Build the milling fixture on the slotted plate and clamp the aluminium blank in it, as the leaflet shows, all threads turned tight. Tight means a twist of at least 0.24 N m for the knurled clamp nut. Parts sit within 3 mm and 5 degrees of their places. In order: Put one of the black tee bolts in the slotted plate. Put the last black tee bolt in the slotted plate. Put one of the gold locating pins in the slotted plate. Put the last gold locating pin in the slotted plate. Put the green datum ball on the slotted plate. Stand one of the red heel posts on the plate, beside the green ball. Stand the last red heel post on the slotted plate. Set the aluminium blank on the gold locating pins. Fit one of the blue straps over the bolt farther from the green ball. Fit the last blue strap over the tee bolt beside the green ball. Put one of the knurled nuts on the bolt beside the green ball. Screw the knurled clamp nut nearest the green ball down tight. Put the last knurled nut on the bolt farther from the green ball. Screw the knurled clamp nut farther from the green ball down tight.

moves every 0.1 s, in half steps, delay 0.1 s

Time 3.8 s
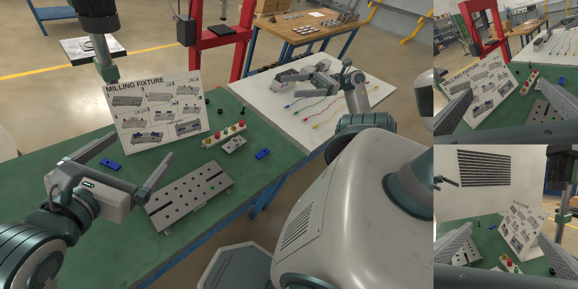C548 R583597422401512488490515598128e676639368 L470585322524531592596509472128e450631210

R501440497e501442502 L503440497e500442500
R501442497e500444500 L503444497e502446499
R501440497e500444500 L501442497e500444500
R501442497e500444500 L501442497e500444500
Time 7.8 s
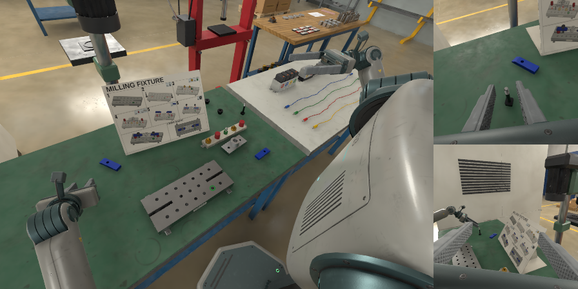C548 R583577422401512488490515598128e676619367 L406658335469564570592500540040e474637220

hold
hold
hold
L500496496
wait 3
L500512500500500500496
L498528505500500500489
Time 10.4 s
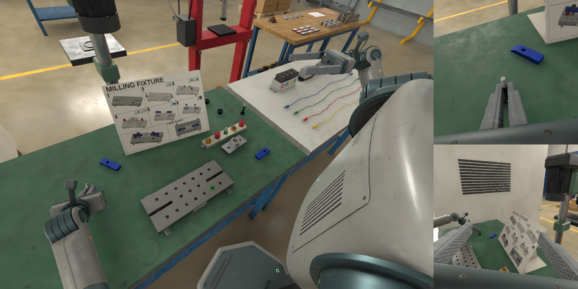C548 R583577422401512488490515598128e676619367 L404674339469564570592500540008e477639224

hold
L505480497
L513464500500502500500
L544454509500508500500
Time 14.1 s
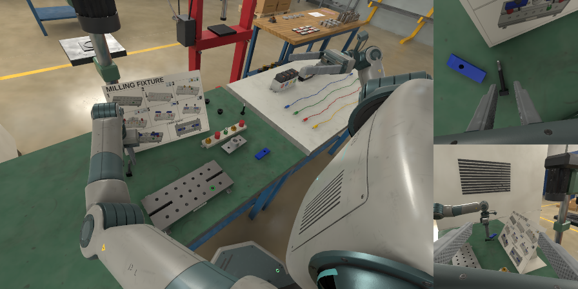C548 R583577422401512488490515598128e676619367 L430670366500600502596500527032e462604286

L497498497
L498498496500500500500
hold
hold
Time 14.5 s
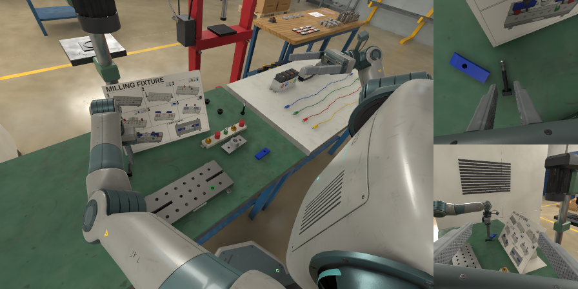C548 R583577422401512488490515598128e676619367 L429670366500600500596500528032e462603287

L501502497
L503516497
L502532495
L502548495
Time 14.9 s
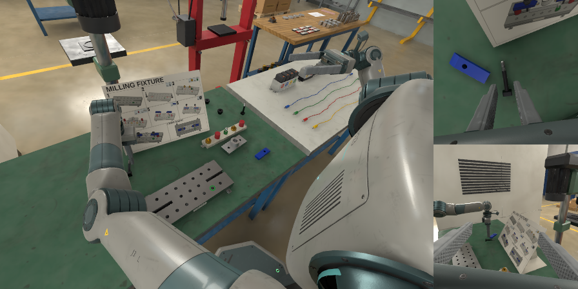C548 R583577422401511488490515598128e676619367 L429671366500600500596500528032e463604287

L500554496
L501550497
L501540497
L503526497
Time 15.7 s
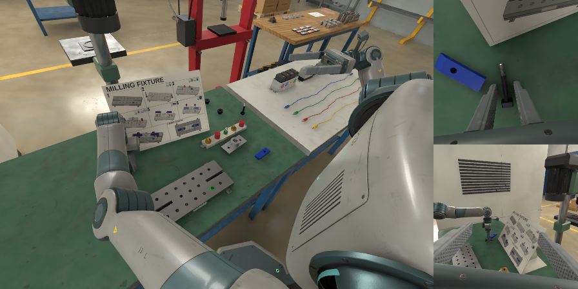C548 R583577422401512488490515598128e676619367 L429683366500600500596500528032e465605289

L501498497500498500468
hold
hold
hold
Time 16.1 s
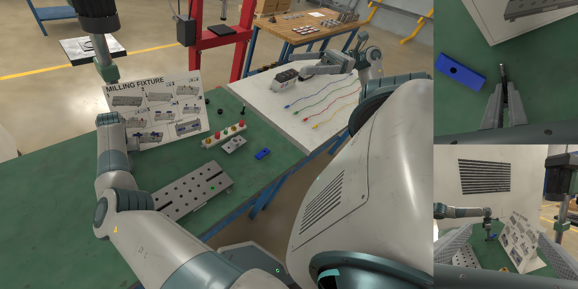C548 R583577422401512488490515598128e676619367 L429683366500600500596500529009e465605289

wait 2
L501482497
L501468497
L501456497
L501458497500508500500
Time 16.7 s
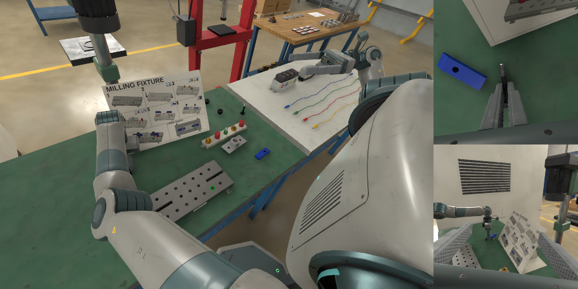C548 R583577422401512488490515598128e676619367 L429679366500600500596500529009e464605288

L501468497500544500500
L501480497500584500500
L500490496500614500500e489484501
L500496496500628500500e490484502
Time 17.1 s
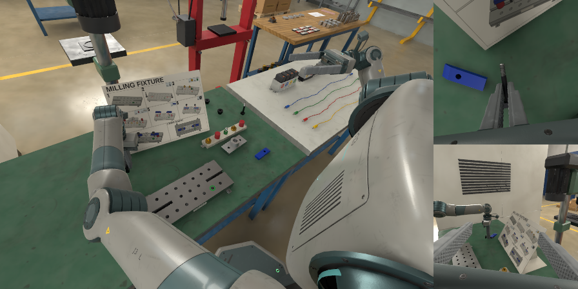C548 R583577422401511488490515598128e676619367 L429675366500600500600500492009e462603287

L503498497500632500500
L501496497500634500500
L501496497500634500500
L501498497500634500500
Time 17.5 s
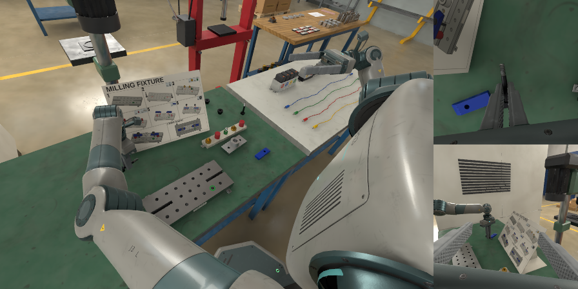C548 R583577422401512488490515598128e676619366 L429675366500600500568500426009e460600287

L501498497500634500500e493486503
L501498497499630498500
L501498497499602498500
L502500499500570500500
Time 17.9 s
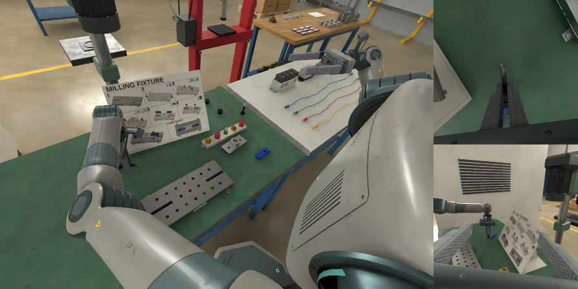C548 R583577422401512488490515598128e676619367 L429676366500600500503500400009e458598287

L502504499500548500500
L502510499502536499500
L502522499500524500500
L502532499501514502500
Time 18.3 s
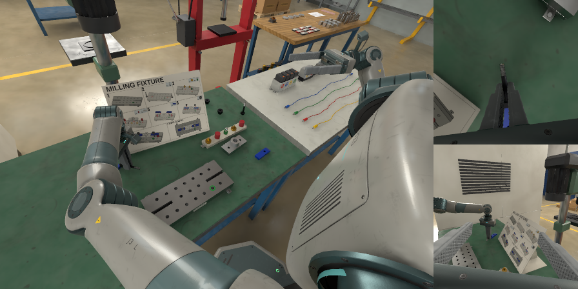C548 R583577422401512488490515598128e676619367 L429678367500600500479500402009e458597287

L501530497
L501522497
hold
L501504497500500500515
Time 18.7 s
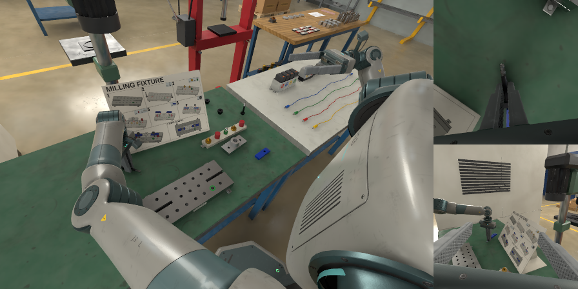C548 R583577422401512488490515598128e676619367 L429682367500600500476500403009e460598288

hold
hold
hold
hold
hold
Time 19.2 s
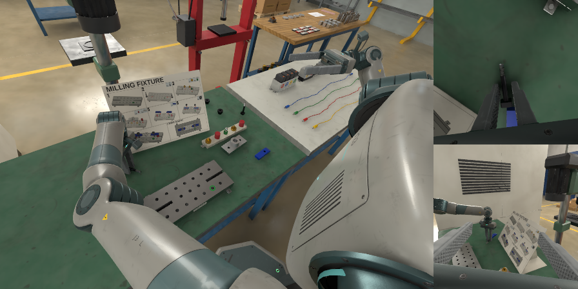C548 R583577422401512488490515598128e676619367 L429682367500600500476500403024e460598289

L502478495
L502458495
L500436496
L501426497
L501426497
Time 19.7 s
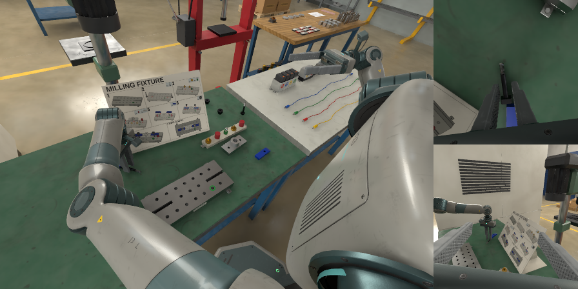C548 R583577422401512488490515598128e676619367 L429676367499600500476500403024e457596286

L501436497
L501456497e495488498
hold
hold
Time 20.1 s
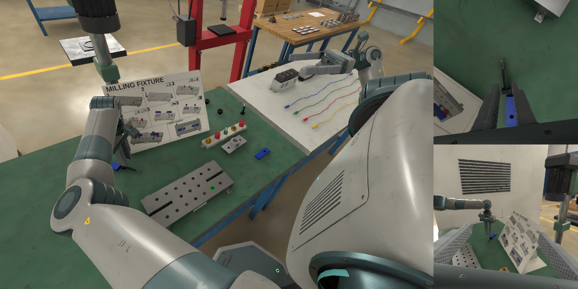C548 R583577422401511488490515598128e676619367 L429666367499600500476500403024e455593285

hold
hold
L501500497503500507500
L501502497505500515503
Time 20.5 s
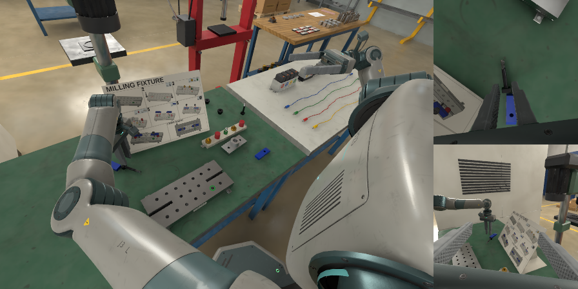C548 R583577422401512488490515598128e676619367 L429666367499600500476500403024e455594285

L501504497507500525500
L504506498510500535505
L504506498510500541500
L505506497511500543500
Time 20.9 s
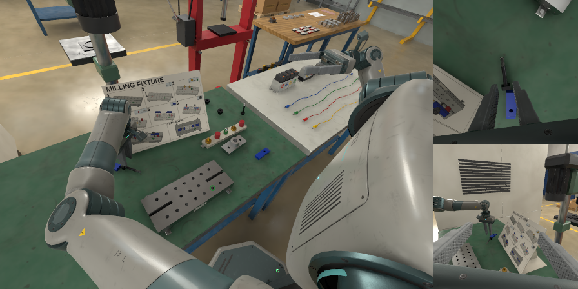C548 R583577422401512488490515598128e676619367 L430667367481598504476500403029e453597279

L504504498511500543500
L504504500510500541503
L506504499510502535500
L506502499508500527500
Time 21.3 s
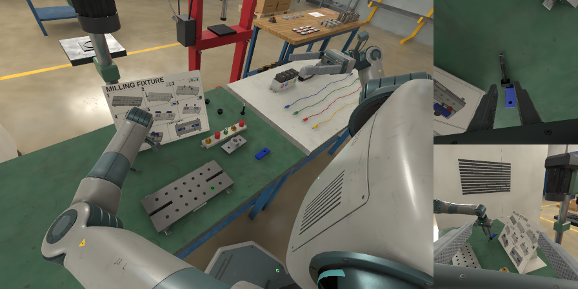C548 R583577422401511488490515598128e676619367 L430668367459591510476500403032e453601275

L504500498506500517500
L501498497
hold
hold
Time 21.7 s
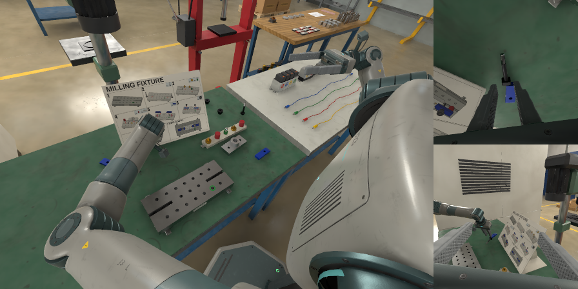C548 R583577422401512488490515598128e676619367 L431669367452587512476500403032e454602274

hold
L501514497500502500500
L501532497
L503550497500504500500
L503554497
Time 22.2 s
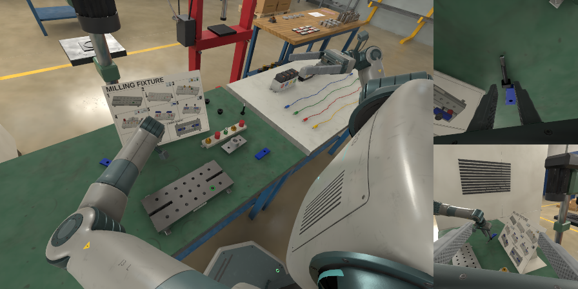C548 R583577422401512488490515598128e676619367 L431673367452587512475500403032e455604274

L503550497e510510507
L501540497e506502508
L501526497e500492509
Le497488508
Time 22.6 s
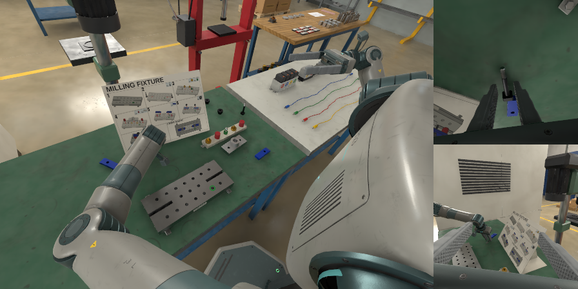C548 R583577422401512488490515598128e676619367 L431680367452587513474500403032e456605275

hold
L501500497
hold
L500498496500500500468
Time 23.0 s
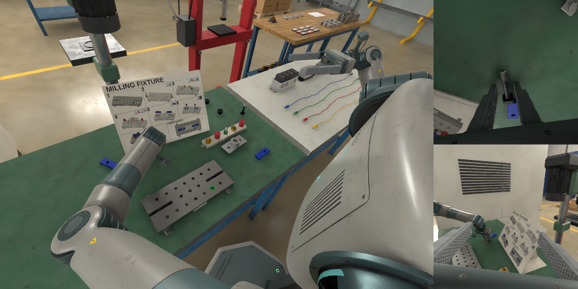C548 R583577422401512488490515598128e676619366 L431681367452587513474500403032e455604275

hold
hold
hold
hold
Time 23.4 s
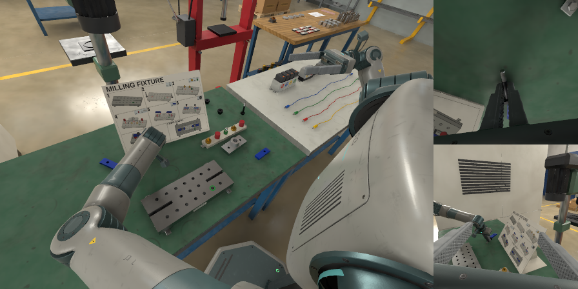C548 R583577422401512488490515598128e676619366 L431681367452587513474500403008e455604275

hold
L499478498
L499458498499498498500
L500442496498492492500
L501440493496484482500
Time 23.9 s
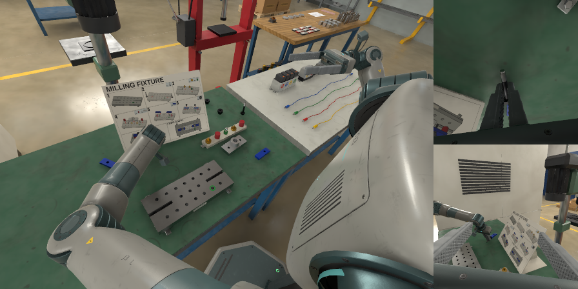C548 R583577422401512488490515598128e676619366 L431676367453588512476500403008e454601275

L504452489495476474500
L506466489494470468500
L506478489495466465500
L507484490497466464500
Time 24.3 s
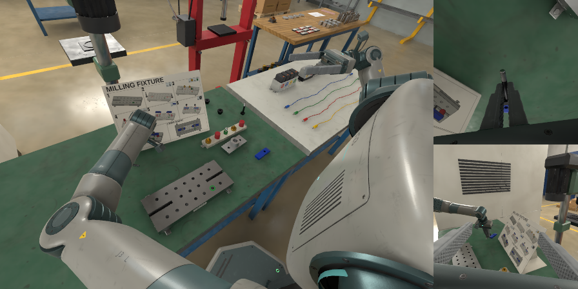C548 R583577422401512488490515598128e676619366 L431670365467594503491500400008e453597279

L507490490499466465500
L505492491502466466500
L505492491504466465500
L506492493506466464500
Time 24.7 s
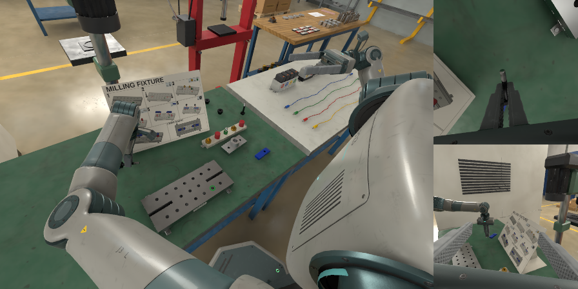C548 R583577422401512488490515598128e676619366 L432669364487599498510500401008e454596281

L506494495507466464500
L506494495508466465500
L507496497511466466500
L505496497513464465500
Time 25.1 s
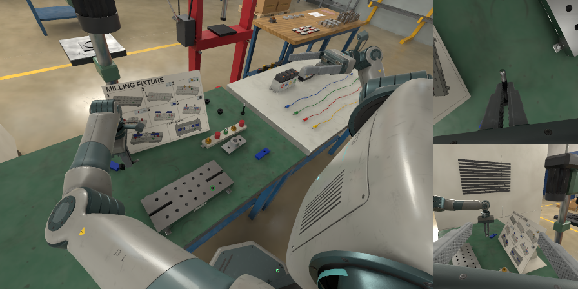C548 R583577422401512488490515598128e676619366 L433668364507600502529500404008e454596281

L504496498513464465500
L504494498515466466500
L502494499516466468500
L502496499519466469500e500528471
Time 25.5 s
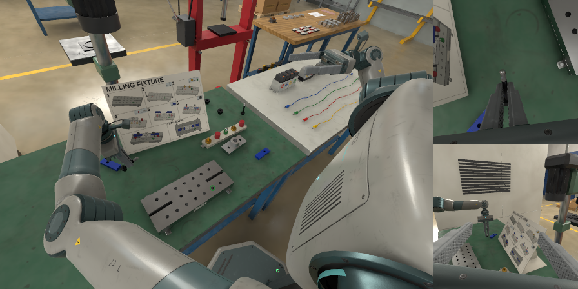C548 R583577422401512488490515598128e676619366 L433668364524596513548500412008e453598278

L502496499521466468500
L501496502522466470500
L499496503522466472500
L499496503525464473500
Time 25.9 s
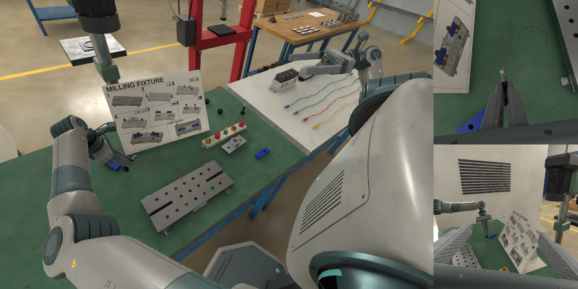C548 R583577422401512488490515598128e676619366 L433668365536588530564500423008e453603272

L499498503526466475500
L496498502528464474500
L495496503528466476500
L494498501529466478500
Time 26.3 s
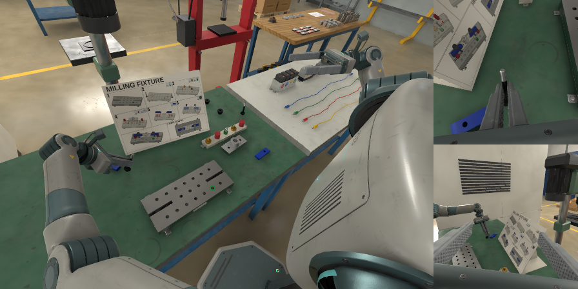C548 R583577422401512488490515598128e676619366 L433668366540577550578500437008e454611262

L493498503530466479500
L493500503531464481500
L490502502534464482500
L492502502535466484500
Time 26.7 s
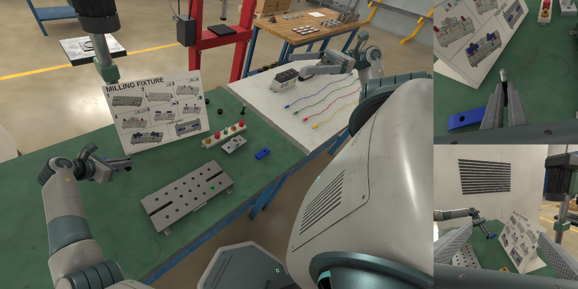C548 R583577422401512488490515598128e676619366 L432668367536562569589500454008e459621252

L489506501535466484500
L489510501532468488500
L491522500524474491500
L495528498517482494500
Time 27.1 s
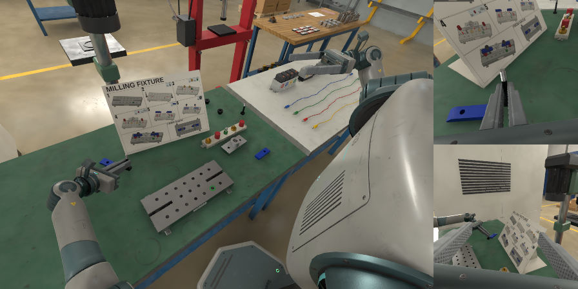C548 R583577422401512488490515598128e676619367 L430670367526546585595500470008e467631246

L497526497
L499518498
L501510497
L501504497500500500516
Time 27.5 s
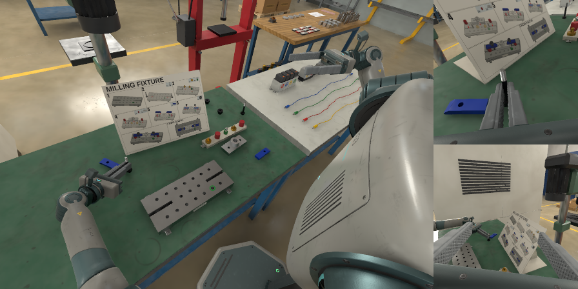C548 R583577422401512488490515598128e676619367 L430674368523542588597500474008e470633246

L501500497
hold
hold
hold
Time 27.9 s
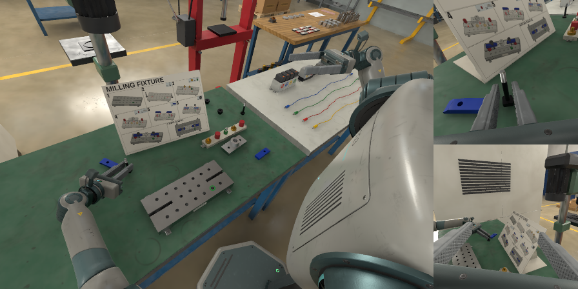C548 R583577422401512488490515598128e676619367 L430674367524542587597500474024e470633246

hold
L500480491e502504495
L498460486
L494438478
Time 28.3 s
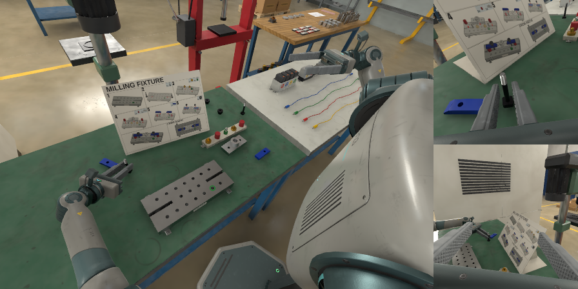C548 R583577422401512488490515598128e676619367 L429672367523543587597500474024e470633245

L495426476
L495426476
L497436479
L497456484
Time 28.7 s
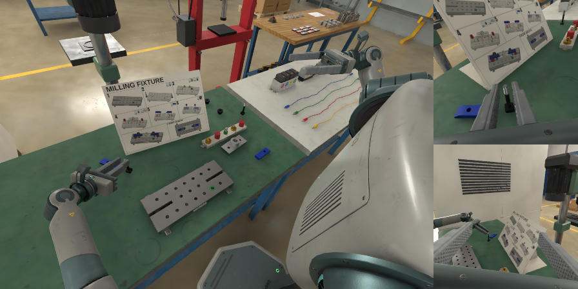C548 R583577422401511488490515598128e676619367 L428661363523543587597500474024e467632239

hold
L500490496
hold
hold
